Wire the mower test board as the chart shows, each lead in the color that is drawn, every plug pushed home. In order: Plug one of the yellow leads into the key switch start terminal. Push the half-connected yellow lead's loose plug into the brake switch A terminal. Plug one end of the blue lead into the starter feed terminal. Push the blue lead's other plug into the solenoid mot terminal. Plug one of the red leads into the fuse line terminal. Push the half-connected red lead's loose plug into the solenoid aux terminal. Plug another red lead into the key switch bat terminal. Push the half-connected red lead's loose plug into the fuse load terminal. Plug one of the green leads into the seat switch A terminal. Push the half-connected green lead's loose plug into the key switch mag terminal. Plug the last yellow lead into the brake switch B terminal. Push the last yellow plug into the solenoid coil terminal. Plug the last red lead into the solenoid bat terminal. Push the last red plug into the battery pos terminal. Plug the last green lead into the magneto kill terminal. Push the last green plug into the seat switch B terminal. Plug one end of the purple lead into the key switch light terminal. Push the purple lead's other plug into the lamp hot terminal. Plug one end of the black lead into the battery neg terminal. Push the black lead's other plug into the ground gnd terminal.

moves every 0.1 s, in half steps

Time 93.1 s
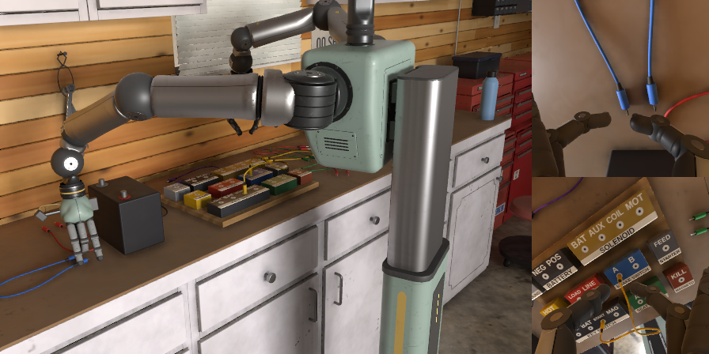C519 R478616692504600501595496531023t500479645i523599632m500520647r477602629e547521693 L376658557506599490454511588020t500520629i523399631m500482631r477399631e430553526

L500538500e502546527
L501532497e504538520
L503524497
L504514498m500501499r500498498
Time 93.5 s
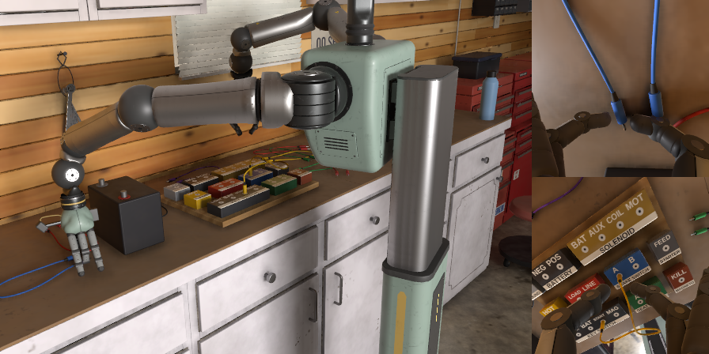C519 R478616693504600501595496531023t500479645i523599632m500520647r477602629e547521693 L375664557506599491453511588020t500519629i523399631m500482631r477399631e430559529

L505510496t500498499i500500499m500505498r500499499
Lt500495498i500502502m500509496r500502501
L502508495t500492497i500505504m500512494r500504503
Lt500491496i500506504m500512493r500506504
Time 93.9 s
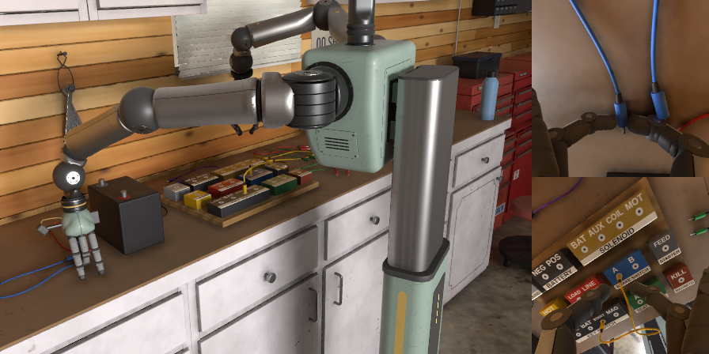C519 R478616693504600501595496531023t500479645i523599632m500520647r477602629e547521693 L376666557506599491453511588008t500515626i523403634m500490627r477406636e430561529

Lt500494498i500507505m500508497r500505503
R502496495499500503500 L504492498t500494498i500507505m500509496r500503502
R496494491499498507500 L506484498i500507504
R488490486502496514500 L508472499500498500500t500492497i500507504m500512494
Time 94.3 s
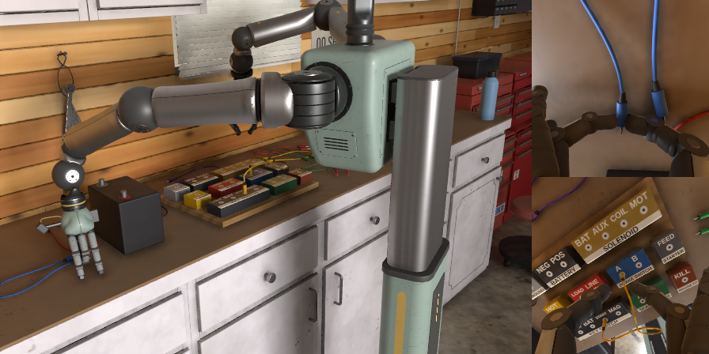C519 R476615691500600500595500532023t500479645i523599632m500520647r477602629e548521694 L376664557506599490453511588006t500514627i523412640m500490628r477413641e430560529

R480484478504496524500 L510458498502496499500i500506503r500498499
R473480470504494531500 L522446495506488498500t500492497i500507504m500513493
R466478464504494537500i500504496 L540432492511478495500i500507503m500514492
R460476456506492541500 L561428490520464490500
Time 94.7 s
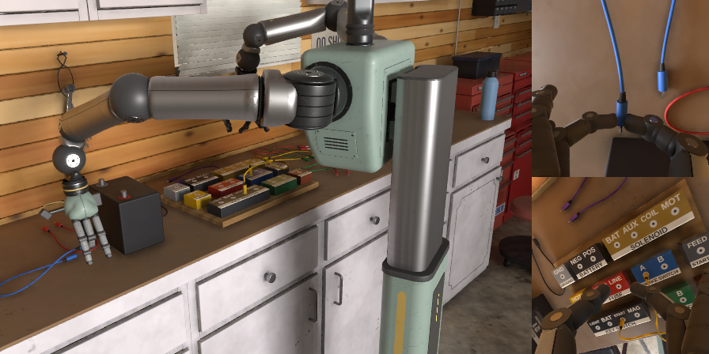C519 R469611685476597503591522536023t500479645i523599632m500520647r477602629e557523697 L382652557509600498442507581005t500513628i523420644m500490630r477412641e429552518

R459476452506492541500 L580428489526452483500
R459476452505492539500 L587430490528442478500
R459478452506492536500i500504496e508508503 L586432493528436473500
R457480453507492532500 L582434501527432470500
